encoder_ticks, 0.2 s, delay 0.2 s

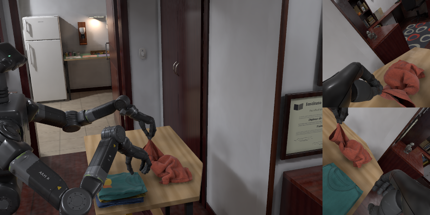R joints 48 34 -41 113 41 -87 40, 492 -129 173, -2 10 -99, 98 22 0, 29, tips 15 25 124, 22 69 125, 4 69 125, -12 69 121, -28 71 109. L joints 55 31 -36 82 49 -66 7, 634 184 183, 14 -12 -98, -91 37 -17, 0, tips 15 -45 125, 22 -50 125, 8 -51 126, -12 -47 122, -27 -49 109. Torso joints 309. Base. Camera 227 -1369 834, 28 91 -30, 95 -30 -3
2590,2440,1581,3335,2514,1058,2504,29,15,25,124,22,69,125,4,69,125,-12,69,121,-28,71,109,2673,2397,1634,2983,2610,1300,2126,0,15,-45,125,22,-50,125,8,-51,126,-12,-47,122,-27,-49,109,309,0,0,2048

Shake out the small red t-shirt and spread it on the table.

2590,2440,1581,3336,2514,1057,2504,29,15,25,124,22,69,126,4,69,126,-12,69,122,-28,72,109,2678,2410,1651,3003,2625,1303,2121,0,21,-86,100,18,-25,112,5,-37,119,-12,-47,122,-27,-49,109,309,0,0,2048
